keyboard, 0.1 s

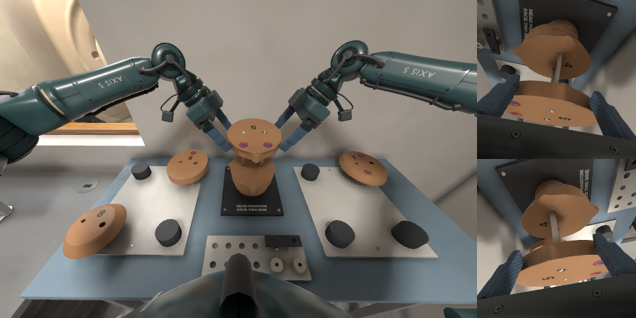R 118 235 382, -54 84 0, 0 0 -100, 96. L -31 235 382, 55 83 1, 0 0 100, 96. Base. Head 0 40. Camera 458, 0 64 76, 100 0 0

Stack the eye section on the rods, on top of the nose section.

R> f19 x1 L> f18 x1
